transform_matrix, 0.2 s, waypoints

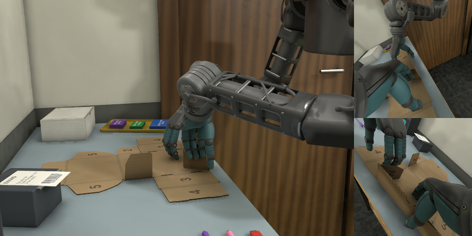R 407 -4 22, -13 -6 -99, 81 56 -14, 64, tips 15 7 124, 21 89 125, 4 83 125, -12 82 122. L 361 159 55, -13 -4 -99, -30 95 0, 65, tips 15 -7 125, 21 -87 125, 4 -87 125, -12 -87 122. Base. Camera 366 1053 349, 6 -97 -21, -100 -6 -2
right matrix: -0.566 0.814 -0.132 0.407 0.824 0.564 -0.058 -0.004 0.027 -0.141 -0.990 0.022; gripper: 0.064; thumb: 0.015 0.007 0.124; index: 0.021 0.089 0.125; middle: 0.004 0.083 0.125; ring: -0.012 0.082 0.122
left matrix: -0.945 -0.299 -0.132 0.361 -0.297 0.954 -0.037 0.159 0.137 0.004 -0.991 0.055; gripper: 0.065; thumb: 0.015 -0.007 0.125; index: 0.021 -0.087 0.125; middle: 0.004 -0.087 0.125; ring: -0.012 -0.087 0.122
base: 0.000 0.000 0.000

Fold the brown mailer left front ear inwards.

right matrix: -0.567 0.807 -0.165 0.401 0.824 0.560 -0.088 -0.008 0.021 -0.186 -0.982 0.010; gripper: 0.060; thumb: 0.015 0.009 0.124; index: 0.021 0.086 0.125; middle: 0.004 0.081 0.126; ring: -0.012 0.079 0.122
left matrix: -0.952 -0.301 -0.059 0.370 -0.300 0.954 -0.016 0.126 0.061 0.003 -0.998 0.054; gripper: 0.061; thumb: 0.015 -0.011 0.125; index: 0.021 -0.085 0.125; middle: 0.004 -0.085 0.125; ring: -0.013 -0.082 0.122
